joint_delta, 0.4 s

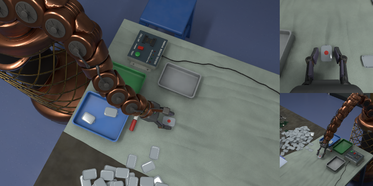R joints 42 20 -29 22 -30 -11 -132, 756 -99 27, 72 12 -68, 16 -99 0, 48. Torso joints 587. Camera 722 -302 910, -13 28 -95, 92 40 -1

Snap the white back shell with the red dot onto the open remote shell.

R500500500500500500500482
